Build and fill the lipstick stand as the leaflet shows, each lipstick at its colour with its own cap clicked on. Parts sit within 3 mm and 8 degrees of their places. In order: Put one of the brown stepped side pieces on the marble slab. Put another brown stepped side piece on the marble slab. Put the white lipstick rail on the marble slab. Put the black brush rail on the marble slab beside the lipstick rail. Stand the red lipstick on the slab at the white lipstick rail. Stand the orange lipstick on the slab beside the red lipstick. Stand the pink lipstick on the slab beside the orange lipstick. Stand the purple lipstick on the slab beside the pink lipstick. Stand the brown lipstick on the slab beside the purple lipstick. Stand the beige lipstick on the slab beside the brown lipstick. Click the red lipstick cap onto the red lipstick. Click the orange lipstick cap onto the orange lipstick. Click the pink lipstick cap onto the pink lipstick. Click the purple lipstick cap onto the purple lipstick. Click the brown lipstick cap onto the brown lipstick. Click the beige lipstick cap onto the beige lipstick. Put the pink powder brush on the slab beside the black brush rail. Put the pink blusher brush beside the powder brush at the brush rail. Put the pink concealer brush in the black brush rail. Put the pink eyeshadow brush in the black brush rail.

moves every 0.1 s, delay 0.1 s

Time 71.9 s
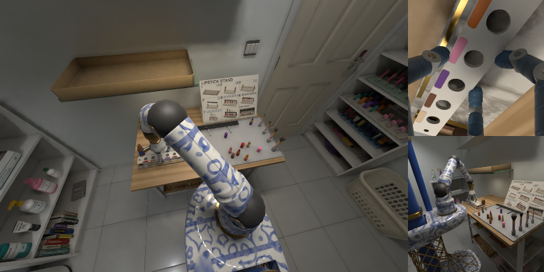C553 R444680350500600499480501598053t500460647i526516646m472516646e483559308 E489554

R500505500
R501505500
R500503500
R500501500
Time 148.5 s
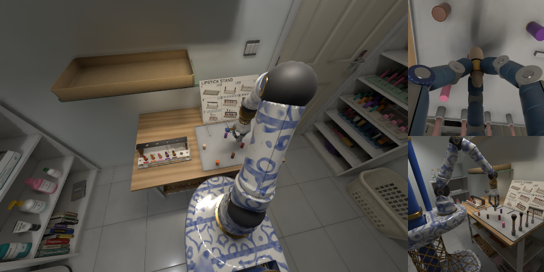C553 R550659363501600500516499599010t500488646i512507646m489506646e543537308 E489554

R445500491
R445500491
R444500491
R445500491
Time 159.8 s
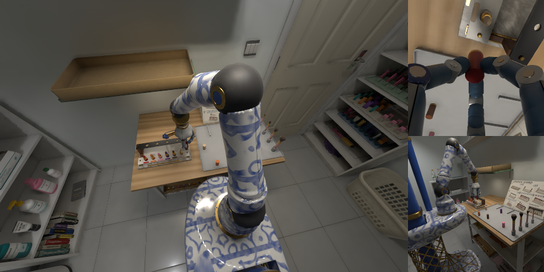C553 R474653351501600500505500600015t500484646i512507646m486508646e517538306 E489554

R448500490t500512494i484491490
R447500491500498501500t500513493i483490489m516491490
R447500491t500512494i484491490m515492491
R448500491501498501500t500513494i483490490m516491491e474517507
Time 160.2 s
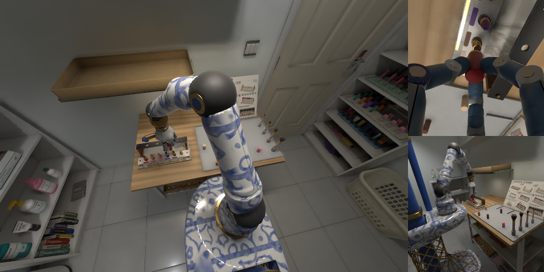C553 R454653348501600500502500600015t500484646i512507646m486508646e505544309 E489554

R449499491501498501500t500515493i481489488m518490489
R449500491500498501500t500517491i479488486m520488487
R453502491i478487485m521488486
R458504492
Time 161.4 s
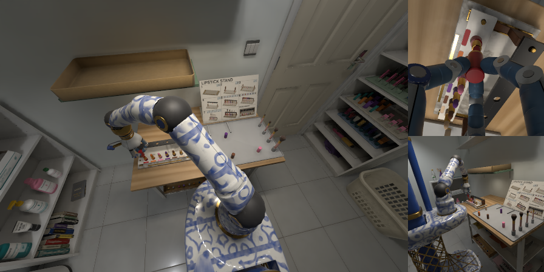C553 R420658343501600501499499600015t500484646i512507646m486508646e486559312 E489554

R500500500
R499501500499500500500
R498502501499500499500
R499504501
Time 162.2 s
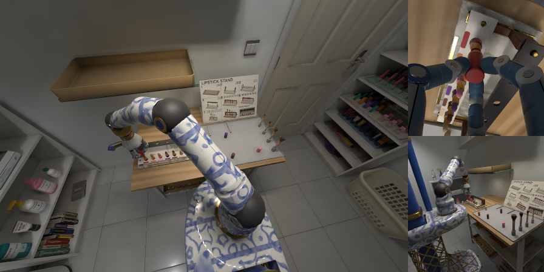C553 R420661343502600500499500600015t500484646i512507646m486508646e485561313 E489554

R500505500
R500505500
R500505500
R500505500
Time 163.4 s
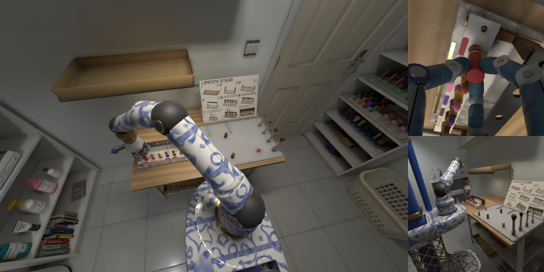C553 R420668343502600500499500600015t500484646i512507646m486508646e483564314 E489554

R500505500
R500505500
R500506500t500514493i481490488m517489490
R500508500t500515492i479488487m519488488
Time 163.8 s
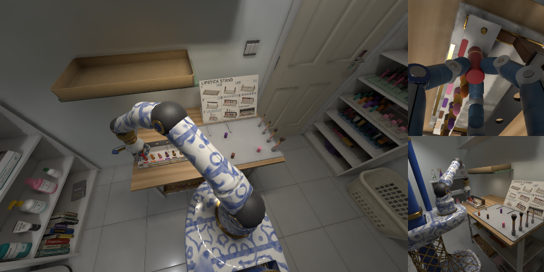C553 R419669343501600500499500600014t500484646i512507646m486508646e482565314 E489554

R501509500t500517491i477487485m521487486
R500500500
R500499500i477487484
hold
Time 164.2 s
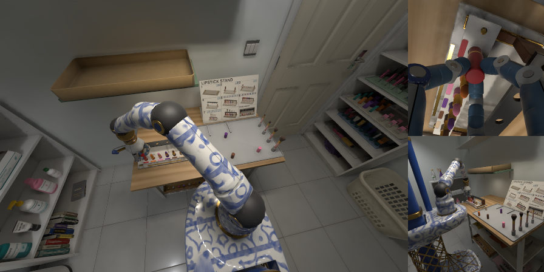C553 R420669343502600500499500600014t500485645i512507646m486508645e482564314 E489554

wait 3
Rt500510495i486491492m514492493
R501501500t500502499i497498499m503499499
Rt500499500i501500500m499500500
Rt500499500i501501500m499501500
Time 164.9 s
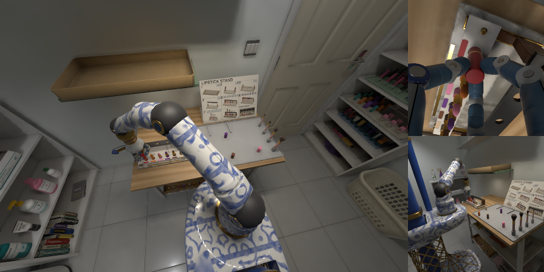C553 R420669343502600500499500600017t500483646i513508647m485509646e482564314 E489554

Rt500498500i501501500m499501500
Rt500498500i502501500m498501500
Rt500498500
Rt500499500
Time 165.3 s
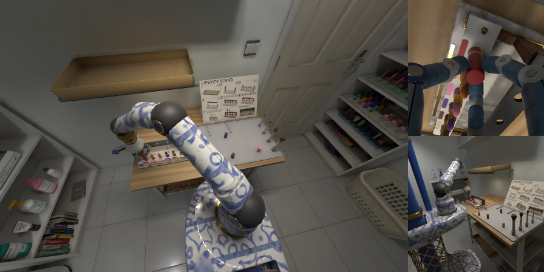C553 R420669343502600500499500600021t500481646i515509647m483510646e482564314 E489554

R500497500t500497500i505503500m497502500
R500490500
R505483499t500496501i506503500m496502501
R517478499t500496501i505503500m496502501
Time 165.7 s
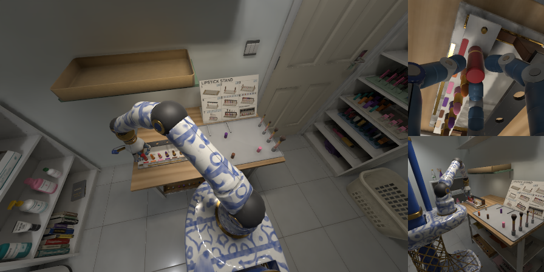C553 R420666343502600500499500600028t500478646i519511646m481511646e484562313 E489554

R531480499i503502500
R543489498
R550497498t500499500
R552500498
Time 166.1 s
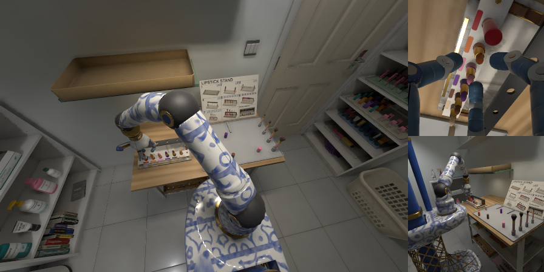C553 R437660342501600500499500600035t500475647i522513647m478513647e496550310 E489554

R553500498
R554500497
R553500497
R553500498
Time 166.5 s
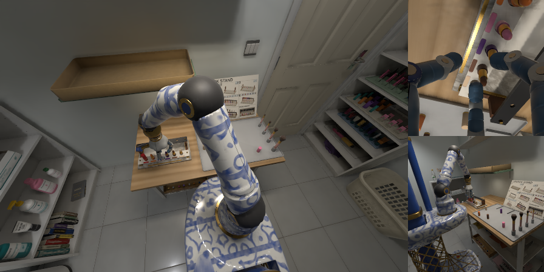C553 R460660340501600500499500600035t500474647i522513647m478513647e508541307 E489554

R553500499
R553500498
R553500498
R553500498500500500500
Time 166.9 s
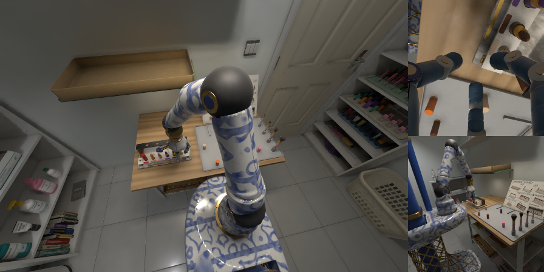C553 R481660339501600500499500600035t500474647i522513647m478513647e520535301 E489554

R553500498
R553500498
R552502498
R552506498
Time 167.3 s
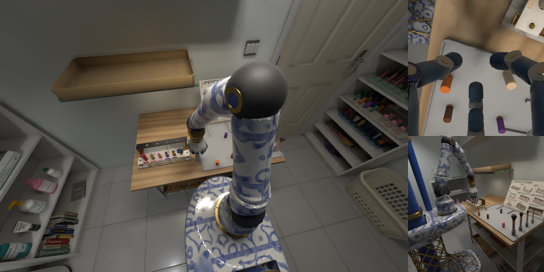C553 R506660338499600500499500600035t500474647i522513647m478513647e529532296 E489554

R549512498
R541520499
R531524499
R518524500
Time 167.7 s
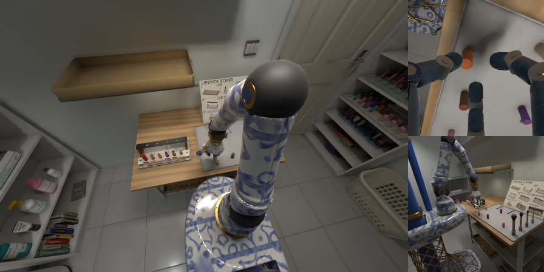C553 R523667337499600499499501600036t500474647i522513647m478513647e535533301 E489554

R508519500
R502511500
R501504500
R500501500
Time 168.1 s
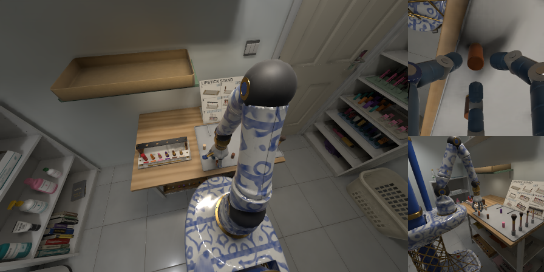C553 R526674337500600499499501600036t500474647i522513647m478513647e535536307 E489554

hold
hold
R501508499t500502500i499499500m502499500
R501515499t500505500i496497500m505497500
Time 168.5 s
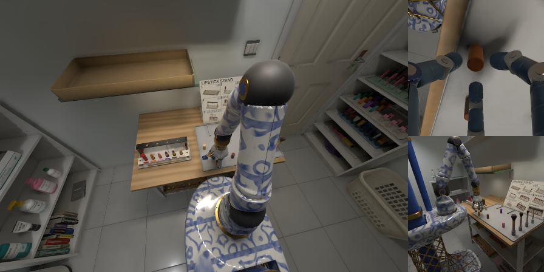C553 R526674337500600500499500600035t500474647i522513647m478513647e534537308 E489554

R500513500t500505500
R500508500t500505500i496497500m505497500
Rt500505500i496498500m505497500
Rt500505500i496498500m505497500
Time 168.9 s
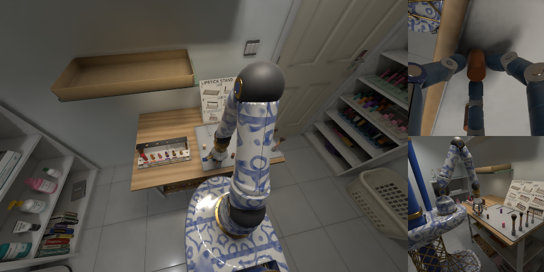C553 R526679337500600499499501600024t500480647i518510647m483510647e533539312 E489554

Rt500505500i495498500m505497500
Rt500505500i495497500m505497500
Rt500504498i494497497m506497497
Rt500511494i485491491m515491490
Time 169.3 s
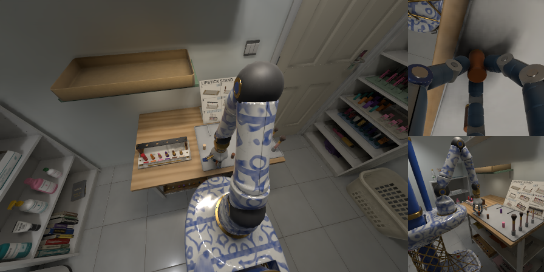C553 R526679337500600499499501600017t500484648i516509648m486508648e533539312 E489554

Rt500518489i477487484m523487483
Rt500519489i477486484m524487483
R500499500t500518490
R500492500
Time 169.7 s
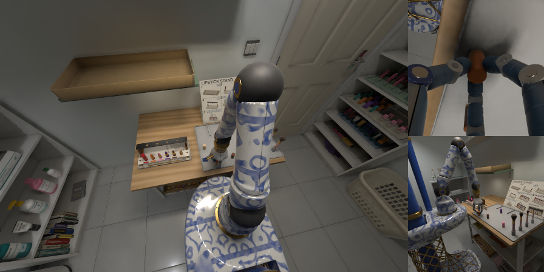C553 R526679337500600499499501600014t500486646i514508646m487507646e533539312 E489554

R498482500
R492471500
R484464501
R472465502
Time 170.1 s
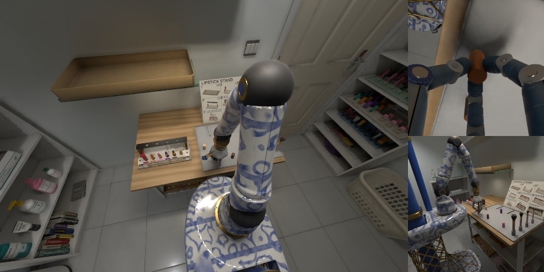C553 R523668337500600500499500600014t500486646i514508646m487507646e534533300 E489554

R461470503500500500500
R452477504
R449485504m524489484
R448491504e488504509
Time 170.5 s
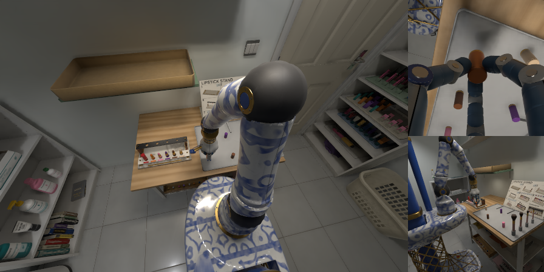C553 R504658339501600500499500600014t500486646i514508646m487507646e528531294 E489554

R447495503
R447497503
R447499503
R447500504
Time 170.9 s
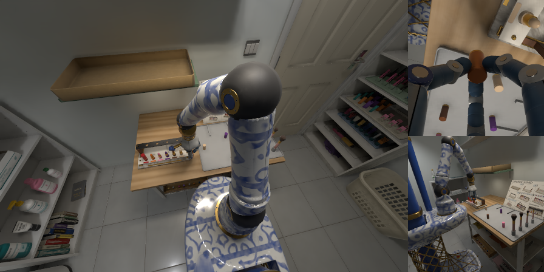C553 R484656340501600500499500600014t500486646i514508646m487507646e521535301 E489554

R447500504500500502500
R447500504
R448500503
R448500503
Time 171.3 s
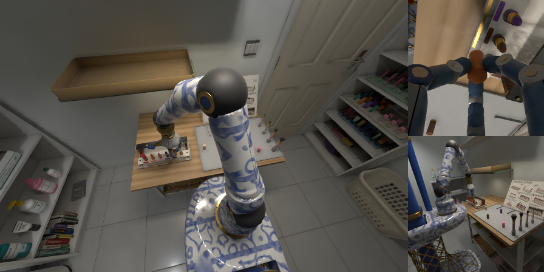C553 R461656342501600500499500600014t500486646i514508646m487507646e509541307 E489554

R448500504
R452500504
R457500503
R467503502
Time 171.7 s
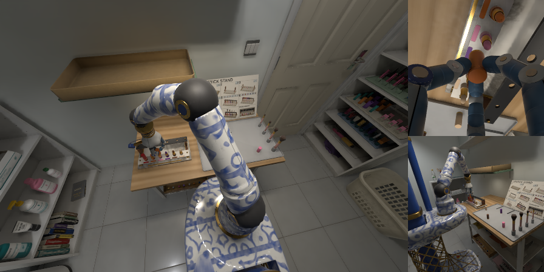C553 R440656344501600500499500600014t500486646i514508646m487507646e497549311 E489554

R478506502500500501500
R490505502
R497503501
hold
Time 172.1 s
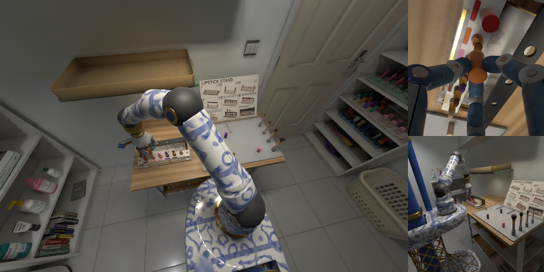C553 R431658345500600500499500600014t500486646i514508646m487507646e493553312 E489554

hold
hold
R500501499
R499503499501500501500
R499504500
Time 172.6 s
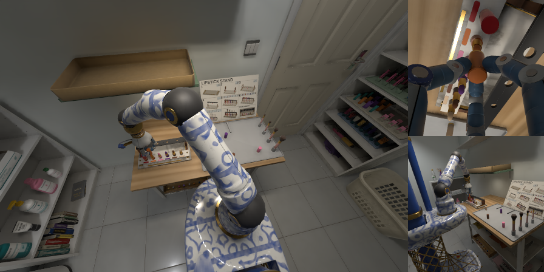C553 R431659344500600500499500600014t500486646i514508646m487507646e493553312 E489554

R500504500
R500505500
R500505500
R500505500t500517491i476487484m523489485
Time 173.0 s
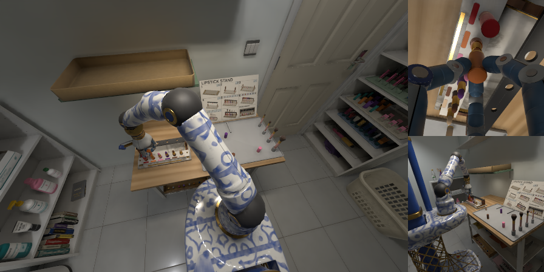C553 R431661344499600501499499600014t500486646i514508646m487507646e492554313 E489554

R501505500
R501505500
R500505500
R500506500
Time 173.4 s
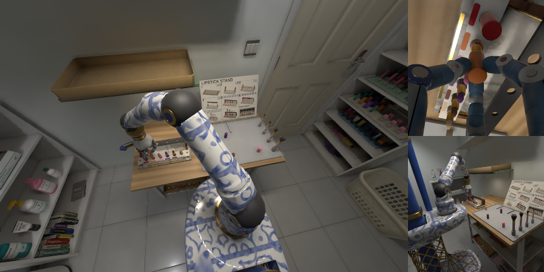C553 R431663344499600501499499600014t500486646i514509646m488508646e491555313 E489554

R500506500
R500505500
R500504500
R500505500
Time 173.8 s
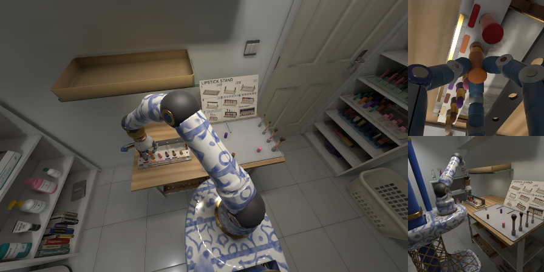C553 R431666344499600501499499600014t500486646i514509646m488508646e491556314 E489554

R500505500
R500505500
R500505500
R500505500
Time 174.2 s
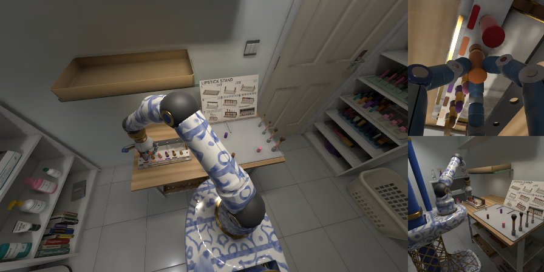C553 R431668345499600501499499600014t500486646i514509646m488508646e490557314 E489554

R500505500
R501506500
R500508500
R500509500
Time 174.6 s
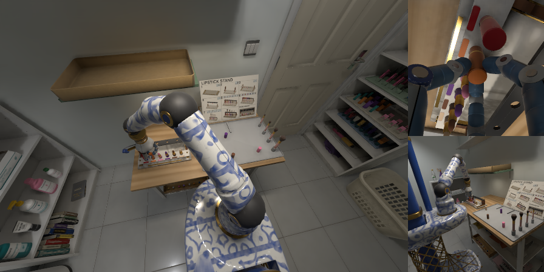C553 R431669345499600501499499600014t500486646i514508646m488508646e489558315 E489554

R500500500
Ri478487486m522487485
hold
hold
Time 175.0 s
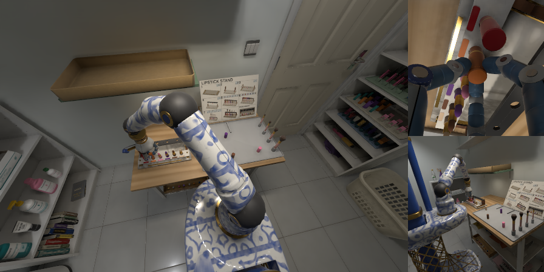C553 R431669345499600501499499600014t500486646i514509646m487507646e490558314 E489554

hold
hold
R500500500
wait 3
R500500500
Rt500517490i478487485m524488484
hold
hold
Rt500514493i482489489m519491489
Rt500505497i493496496m508496496
Rt500499500i501500500m499500500
Rt500499500i501500500m499500500
Rt500499500i501501500m499501500
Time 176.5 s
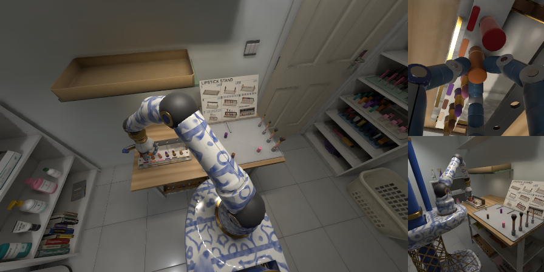C553 R431669345499600501499499600019t500483646i516510646m485508646e490558314 E489554

Rt500498500i501501500m499501500
Rt500497500i502501500m498501500
hold
Rt500498500m498501500
Rt500498500m498501500
R500499500t500497500i502501500m497502500
R501493500t500497500m497502500
